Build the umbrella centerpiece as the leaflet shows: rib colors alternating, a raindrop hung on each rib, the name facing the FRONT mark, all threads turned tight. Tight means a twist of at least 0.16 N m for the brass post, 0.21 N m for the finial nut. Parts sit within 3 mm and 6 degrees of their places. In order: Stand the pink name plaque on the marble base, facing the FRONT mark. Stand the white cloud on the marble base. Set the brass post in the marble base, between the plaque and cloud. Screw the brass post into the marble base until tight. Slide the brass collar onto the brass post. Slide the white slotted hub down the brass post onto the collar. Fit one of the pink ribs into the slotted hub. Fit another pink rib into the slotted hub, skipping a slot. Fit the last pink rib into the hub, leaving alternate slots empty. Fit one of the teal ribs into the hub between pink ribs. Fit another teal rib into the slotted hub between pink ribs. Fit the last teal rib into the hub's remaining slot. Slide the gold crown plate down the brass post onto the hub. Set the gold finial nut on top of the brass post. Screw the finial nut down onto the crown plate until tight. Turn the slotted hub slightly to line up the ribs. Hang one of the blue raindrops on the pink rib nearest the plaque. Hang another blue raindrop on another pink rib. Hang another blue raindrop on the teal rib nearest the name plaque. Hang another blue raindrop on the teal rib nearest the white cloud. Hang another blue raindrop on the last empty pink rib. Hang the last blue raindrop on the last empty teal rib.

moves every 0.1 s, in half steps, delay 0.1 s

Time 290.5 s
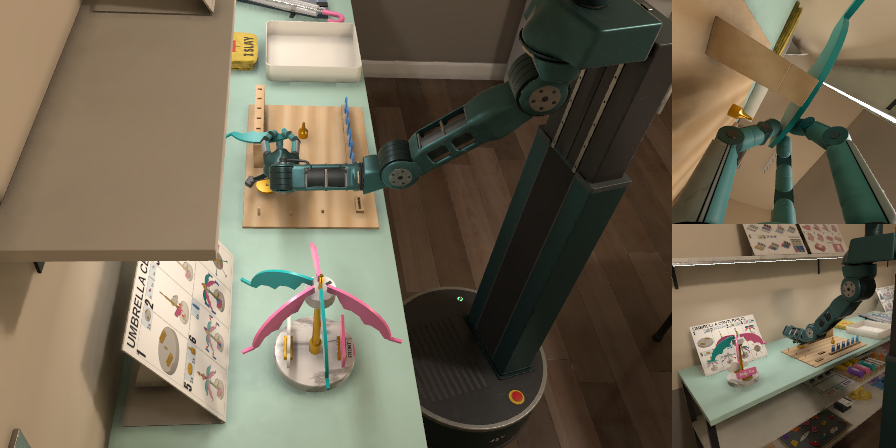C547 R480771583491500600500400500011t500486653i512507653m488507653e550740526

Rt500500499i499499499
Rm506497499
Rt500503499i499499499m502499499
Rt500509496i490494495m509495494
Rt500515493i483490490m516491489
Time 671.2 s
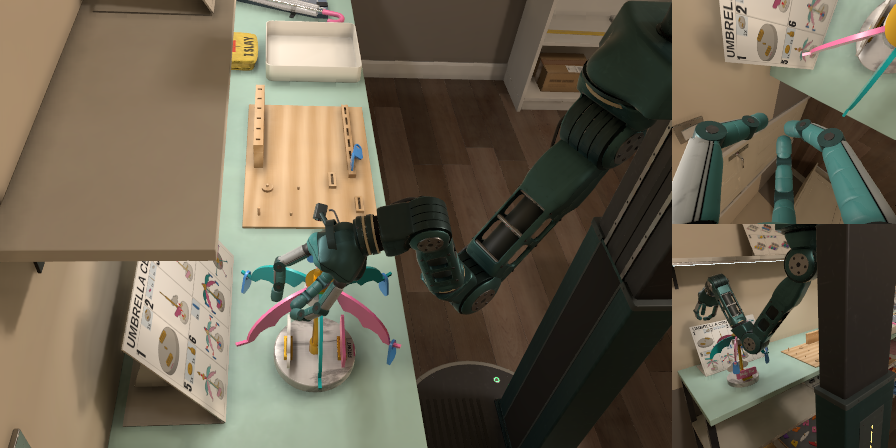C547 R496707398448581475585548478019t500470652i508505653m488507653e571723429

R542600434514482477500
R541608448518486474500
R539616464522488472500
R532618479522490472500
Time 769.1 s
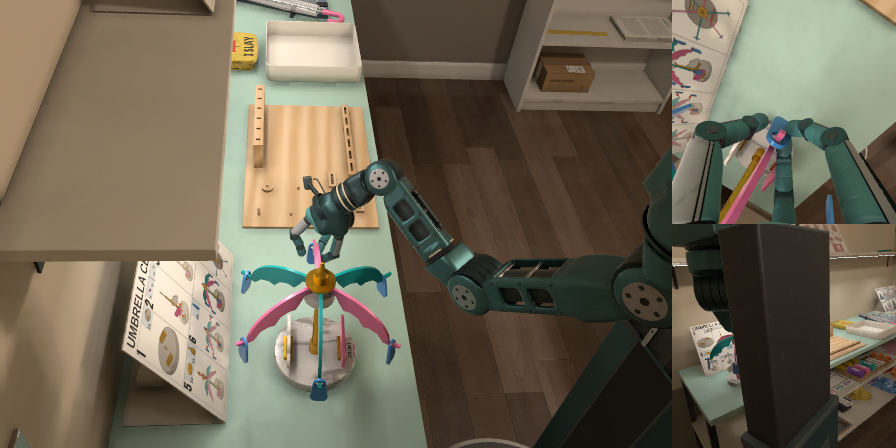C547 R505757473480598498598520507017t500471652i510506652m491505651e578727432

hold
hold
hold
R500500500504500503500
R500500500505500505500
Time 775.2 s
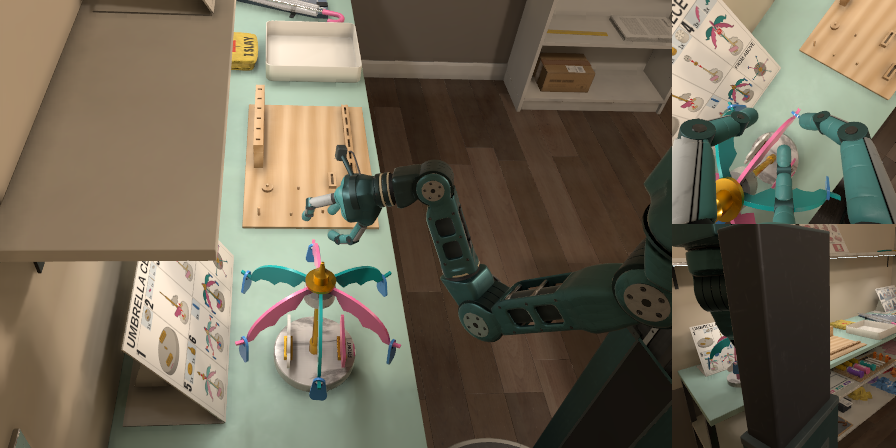C547 R509723465450580532586546521050t500458653i525514653m475514653e583736423

R481410418521484522500
R463432405514482513500
R449456394509478506500
R440484388505476497500
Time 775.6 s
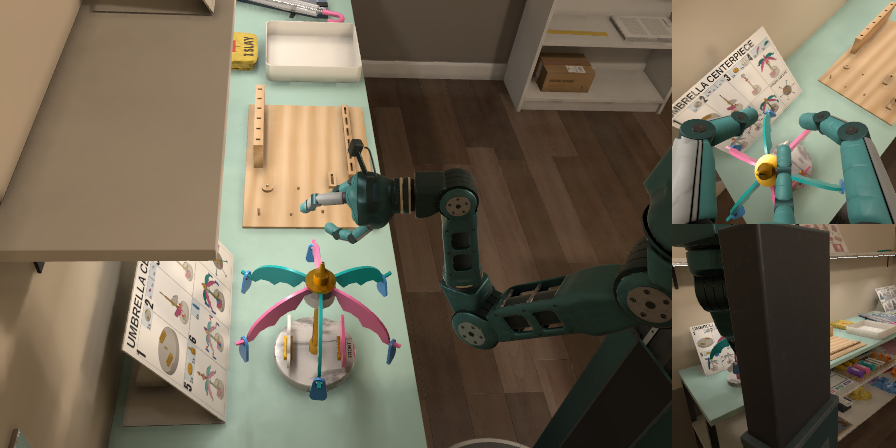C547 R506704449435566537576554537050t500458653i525514653m475514653e578735419

R438508390500476490500
R436534400495478481500
R438558412491480470500
R439582431488484461500
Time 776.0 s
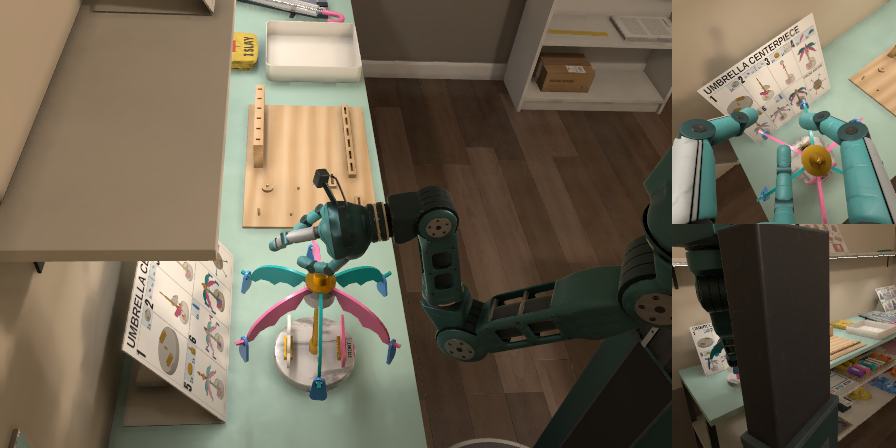C547 R493704427434570527572549549050t500458653i525514653m475514653e569732409

R440598449487486455500
R443612468486490449500
R446612483485494445500
R454594494485498445500
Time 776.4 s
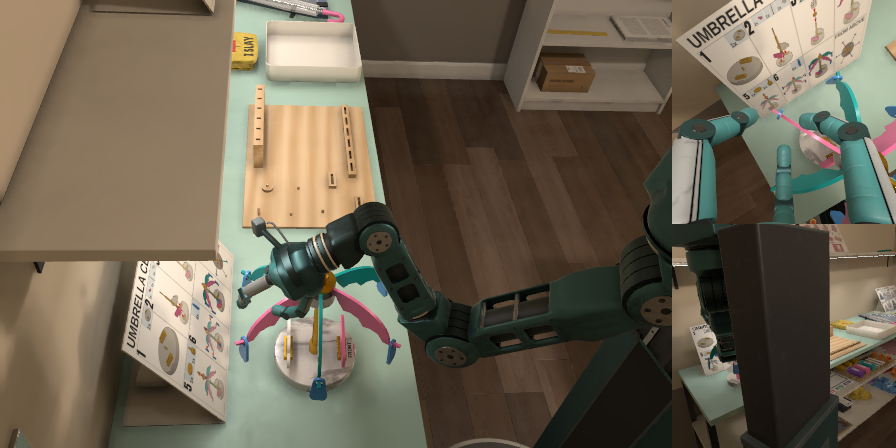C547 R481724415457589515579529553050t500458653i525514653m475514653e562727404

R465570502487498447500
R477550504490498454500
R487530504492500466500
R495514503493500479500
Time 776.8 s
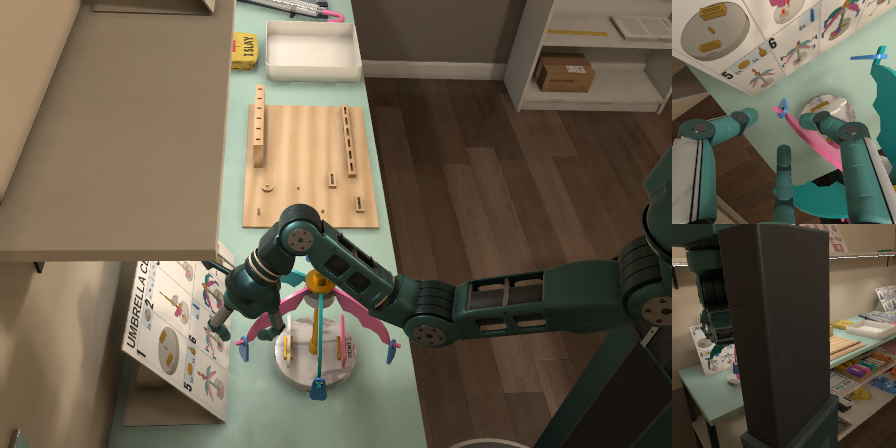C547 R475740414494600506585502553050t500458653i525514653m475514653e551713406

R500504502498500489500
hold
hold
hold
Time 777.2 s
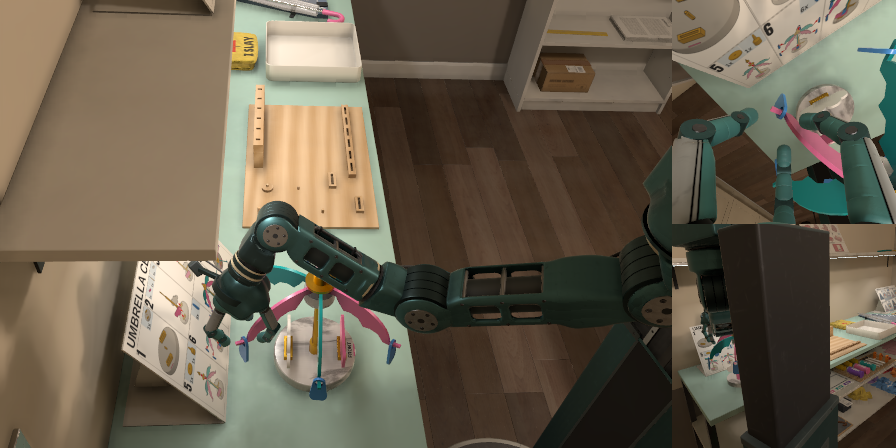C547 R475742414504600503584494553050t500458653i525514653m475514653e547707407

R497506504498502502500
R497512506498504502500
R497516506498506500500
R497516504
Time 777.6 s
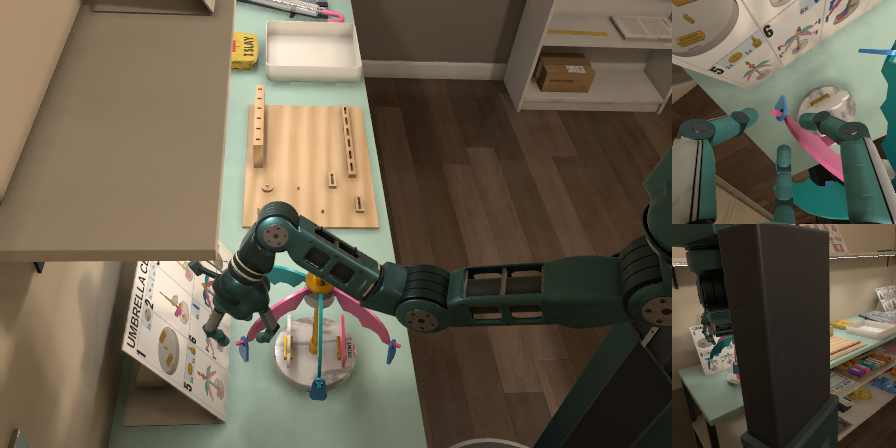C547 R474743414504600502585496552050t500458653i525514653m475514653e547707407

R498516502500502500500
R500516500
R500524500
R500534500
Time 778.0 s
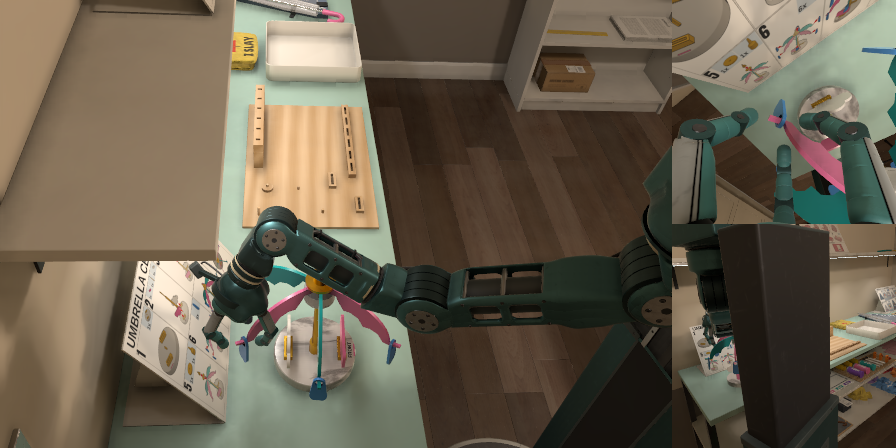C547 R474747415504600502586495550050t500458653i525514653m475514653e548708407

R502540500
R502538500
R502530500
R502522500
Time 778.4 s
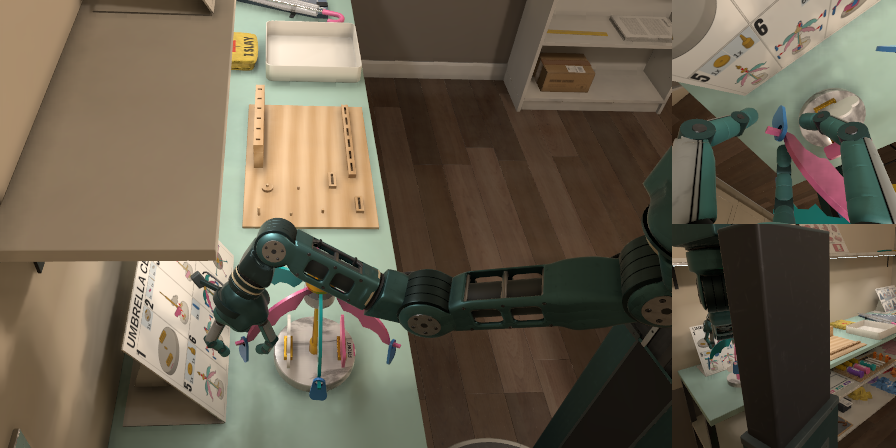C547 R474754415504600502586495550050t500458653i525514653m475514653e549710407

R500512500
R500504500
hold
hold
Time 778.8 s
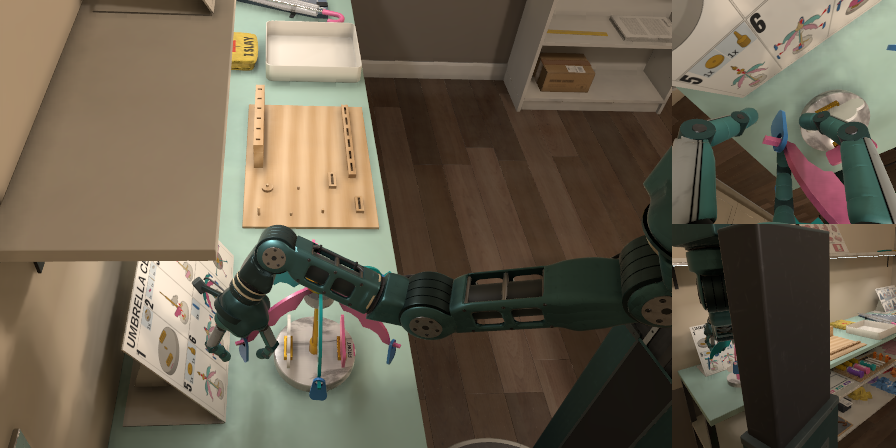C547 R474757415504600502586496551050t500458653i525514653m475514653e550711407

Ri493496501m507496501
Ri494497501m506497501
Ri494497501m506497501
Ri493496500m507496500
Ri493496499m507496499
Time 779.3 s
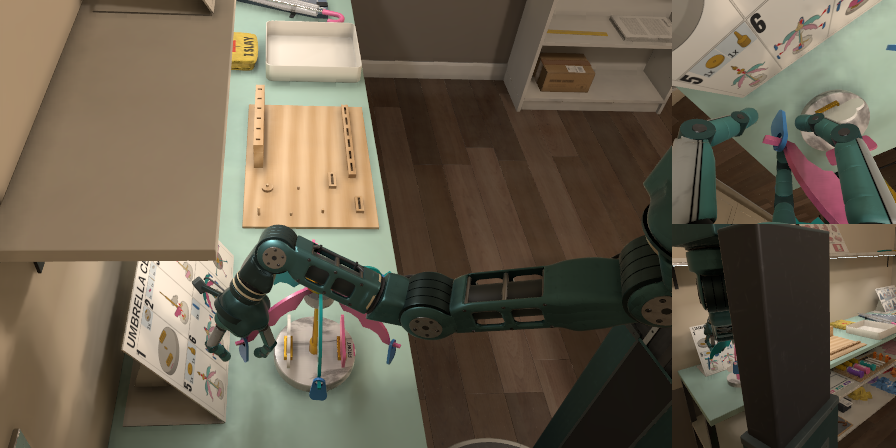C547 R474757415504600502586496550042t500458653i520512654m480511654e550711407

Ri492495499m508495499
hold
hold
hold
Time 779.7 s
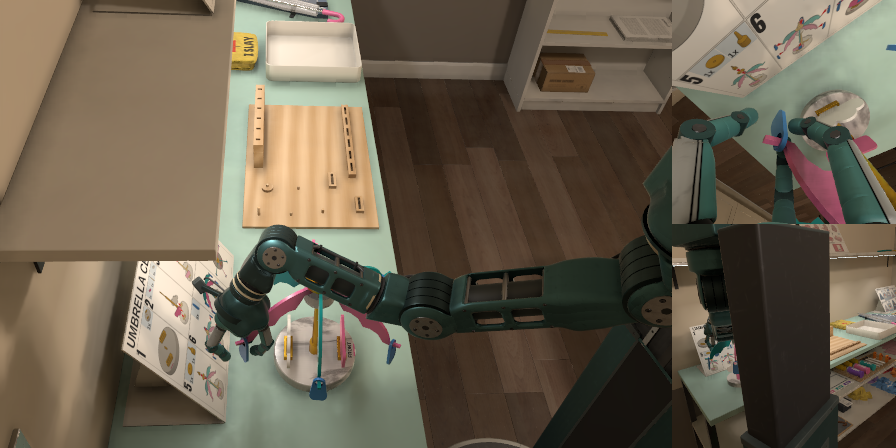C547 R474757415504600502586496550030t500458653i512507653m488507653e550711407

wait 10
R498498500
R496498497
R496496497
R496498497
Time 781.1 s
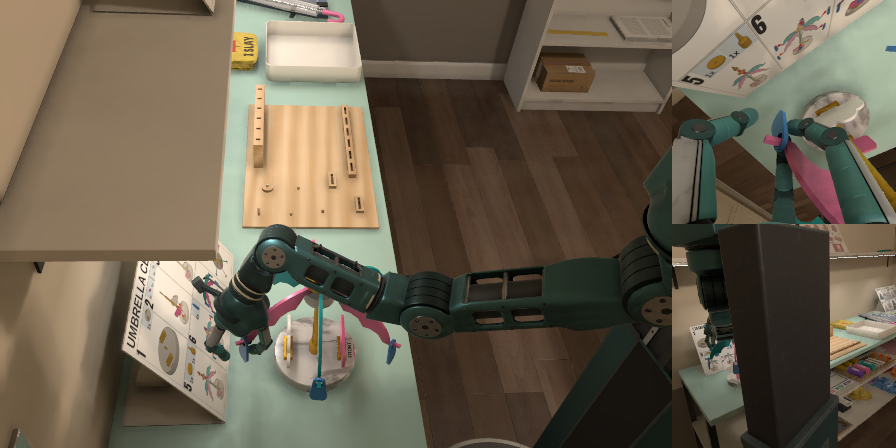C547 R474757415504600502586496550028t500458653i511506653m489506653e550711407

hold
R498498498
R498496498
R496496497
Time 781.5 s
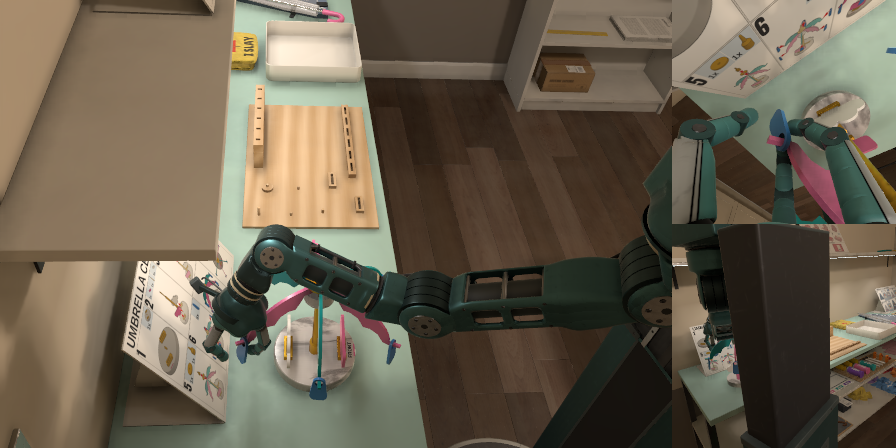C547 R473756414504600502586496550028t500458653i511506653m489506653e549710407

R496498497
hold
hold
hold
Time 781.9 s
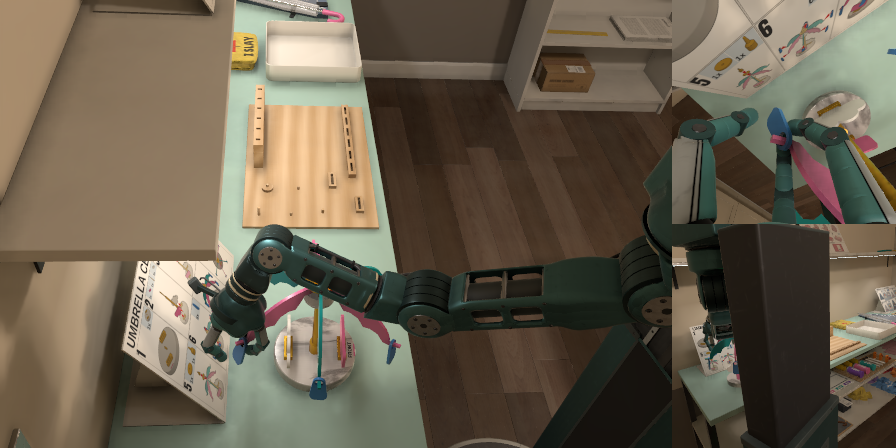C547 R472756414504600502586496551028t500458653i511506653m489506653e549710406

R498498500
R496496497
R494496497
R496498497
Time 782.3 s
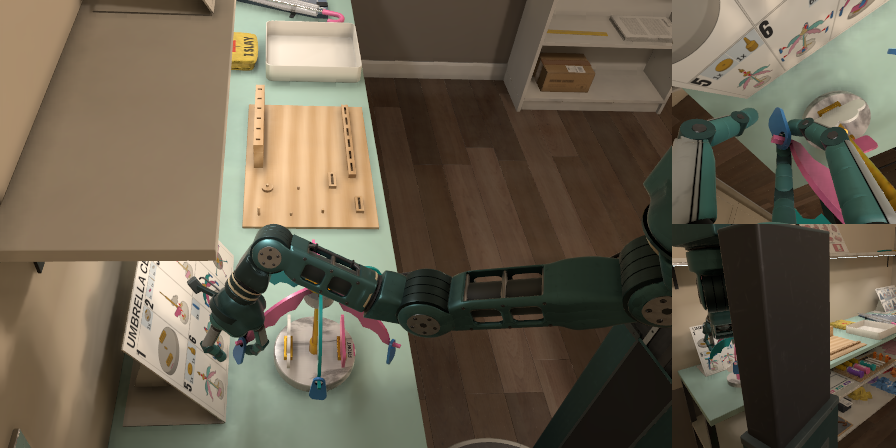C547 R472756414504600502586496550028t500458653i511506653m489506653e548709406

hold
R502500500
R504500503
R506500503
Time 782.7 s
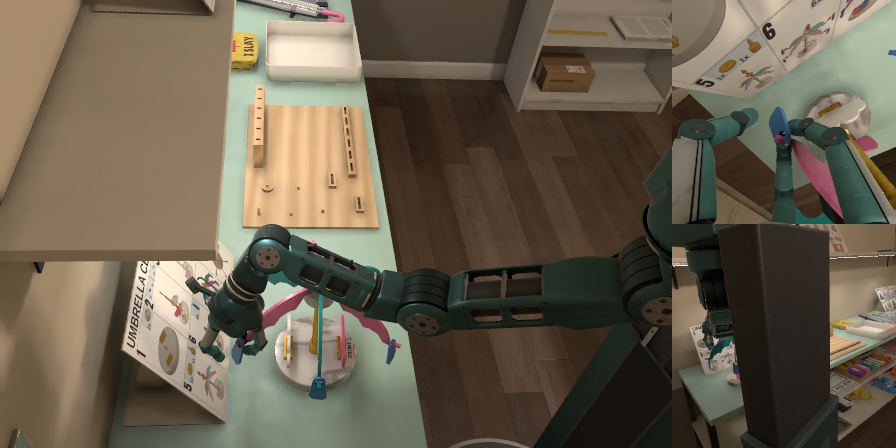C547 R472755414504600502586496551028t500458653i511506653m489506653e548708406

R504500503
R504500503
R504500503
R506502501
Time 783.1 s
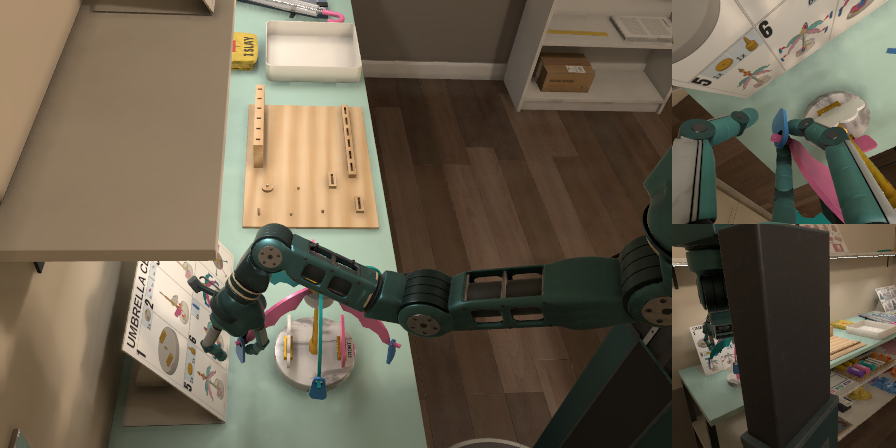C547 R472755414504600502586496550028t500458653i511506653m489506653e549709406

hold
hold
hold
Ri506503500m494503500
hold
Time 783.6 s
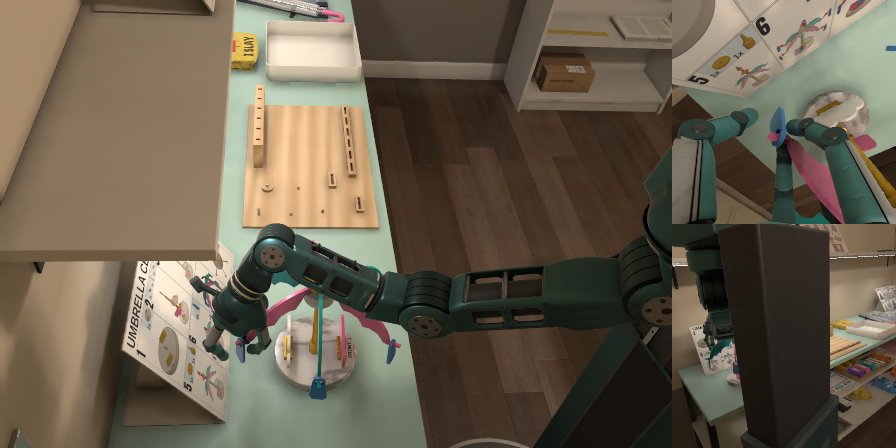C547 R473756414504600502586496550028t500458653i511506653m489506653e549710406

hold
Ri506503499m494503499
Ri506504499m494503499
Ri507504500m493504500
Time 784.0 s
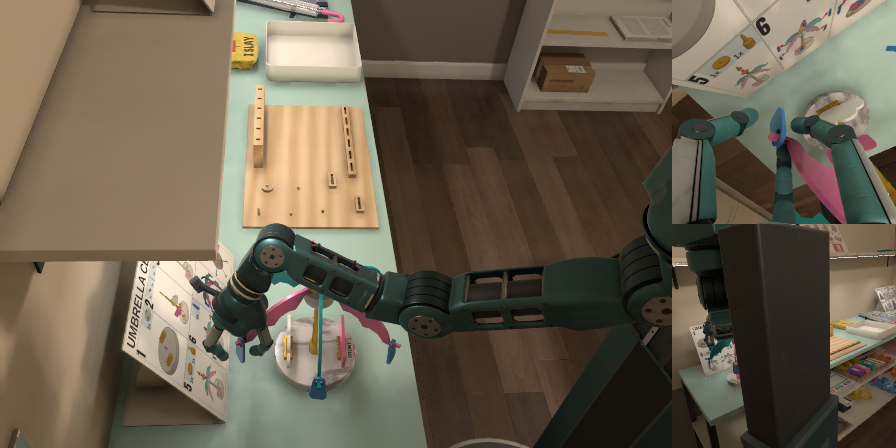C547 R473756414504600502586496550036t500458653i516509653m484509653e549710406

hold
hold
hold
R500484500
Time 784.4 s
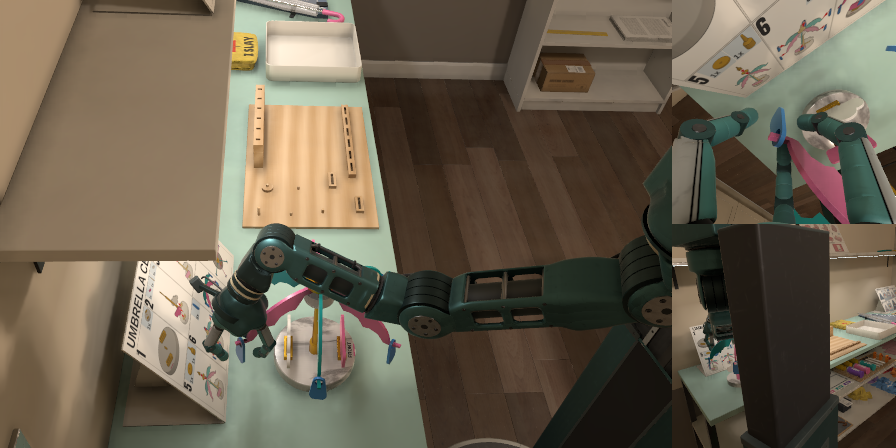C547 R473756414504600502586496550046t500458653i523513652m477513653e549710406

R498466500
R496438499
R496422499
R498428498
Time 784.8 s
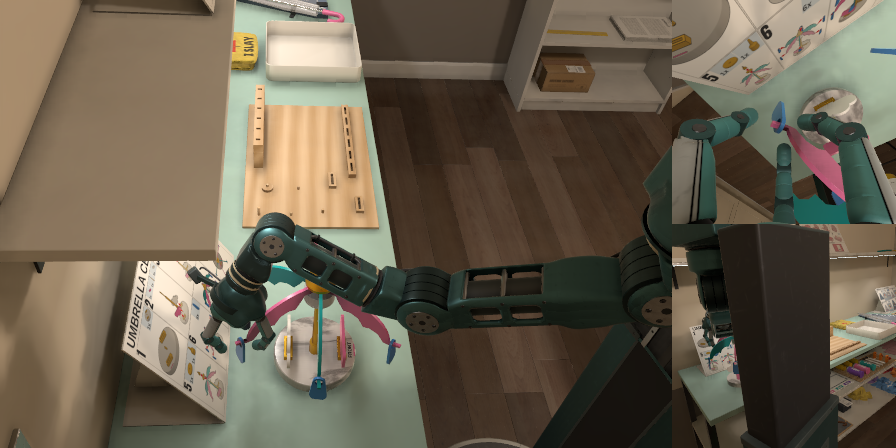C547 R473747414504600502586496550047t500458653i523513652m477513653e548708407

R498450498
R500476498
R500490500
hold
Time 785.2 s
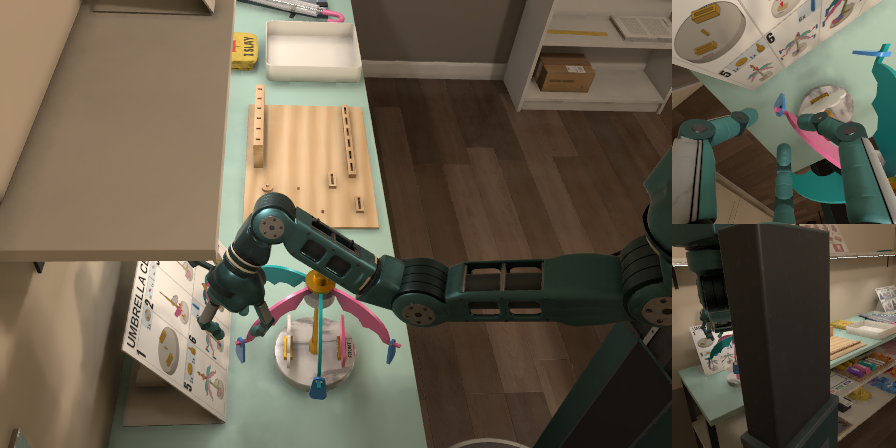C547 R472738414504600502586496550047t500458653i523513652m477513653e545703407

hold
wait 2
Re502494498
R500502500e504490499
Re506486499
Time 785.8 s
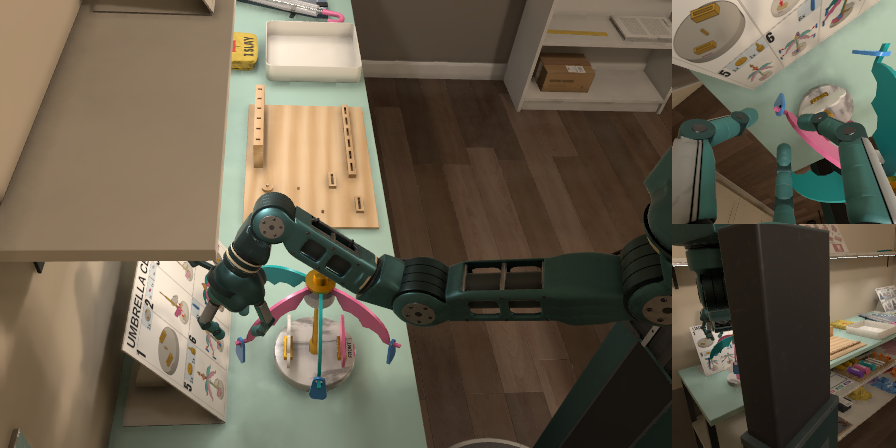C547 R472738414504600502586496550047t500458653i523513652m477513653e546703407

Re506484499
Re507480497
Re507478497
Re509476497
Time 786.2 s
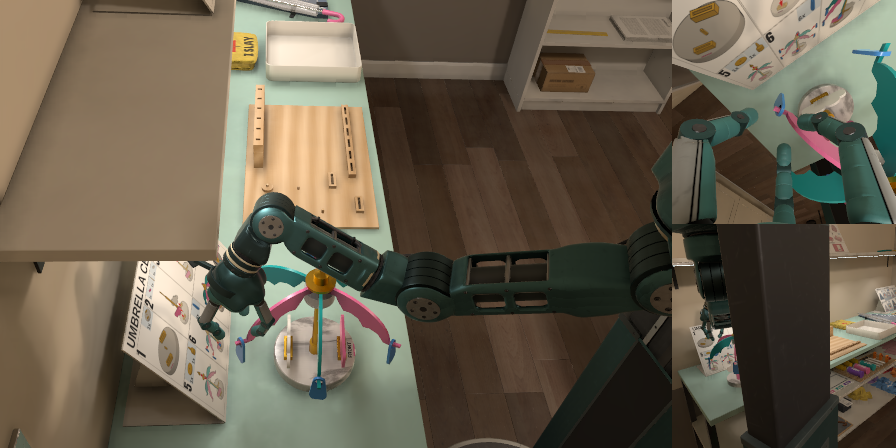C547 R473738414504600502586495550047t500458653i523513652m477513653e547699407

Re509472497
Re507468497
Re507468497
Re507468497
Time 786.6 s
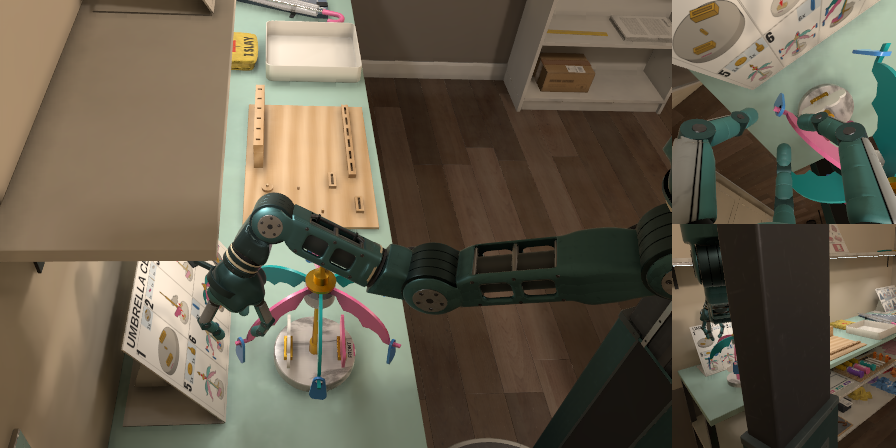C547 R473738414504600502586495551047t500458653i523513652m477513653e548693406

Re506466499
Re504464499
R500500500e504466499
R500500500e502468498
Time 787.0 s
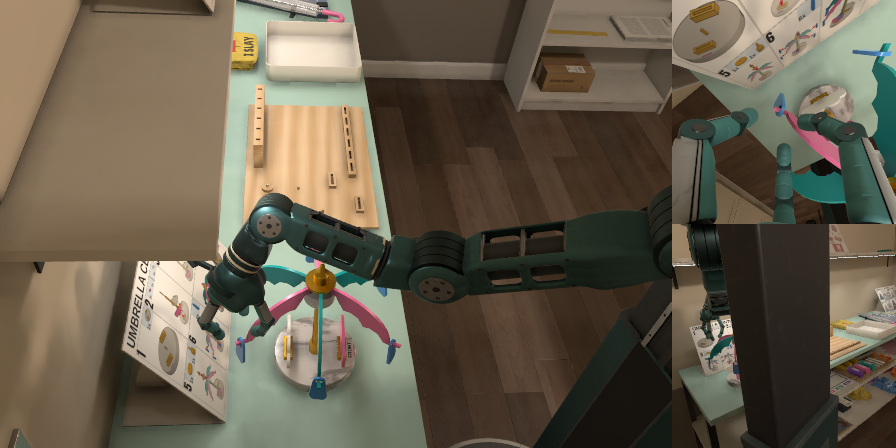C547 R473738414504600502586495550047t500458653i523513652m477513653e549686406

Re502472498
Re502476500
R500498500e502480500
Re500484500
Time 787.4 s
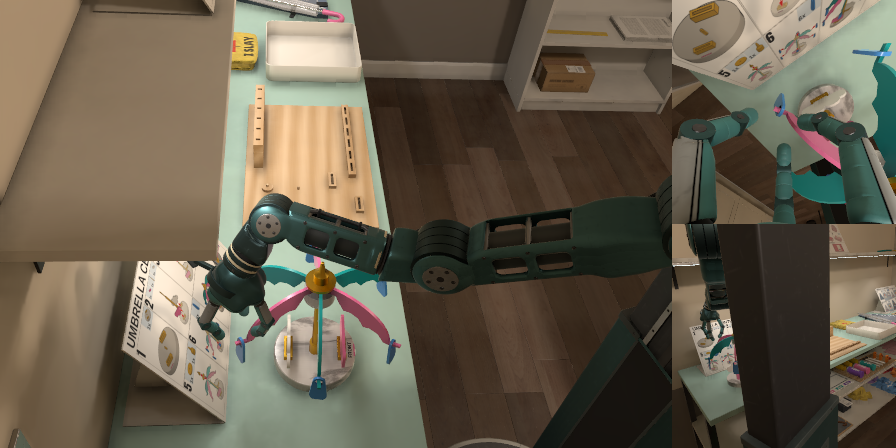C547 R472738414504600502586495550047t500458653i523513652m477513653e550680406

hold
hold
hold
R498496500502500511500
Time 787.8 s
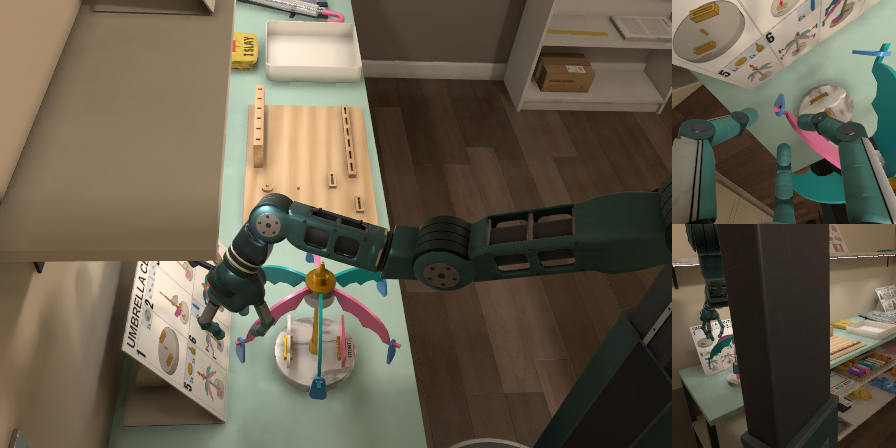C547 R472738414504600502586496551047t500458653i523513652m477513653e550678406

R496492501505500521500
R502480498511498530500
R511464498516496537500
R517456497518492540500
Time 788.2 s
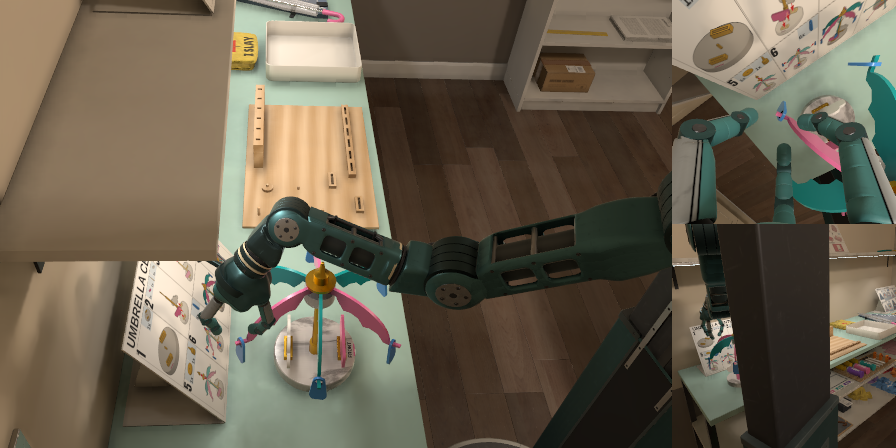C547 R472735414488599507586507551047t500458653i523513652m477513653e556687405

R523442498531482542500
R531430499551470543500
R539434498569462538500
R542446501577460527500
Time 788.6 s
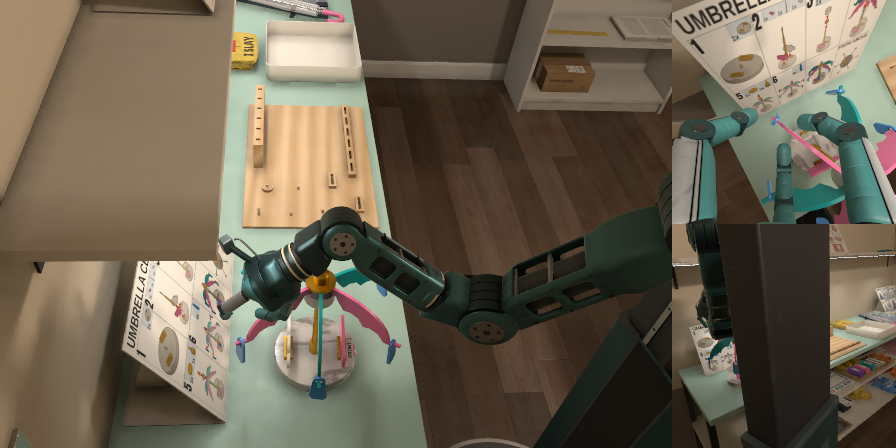C547 R476723415457586528573515567047t500458653i523513652m477513653e570703399

R542460501580460518500
R542468501580460509500
R544478501581460502500
R546484504582460498500
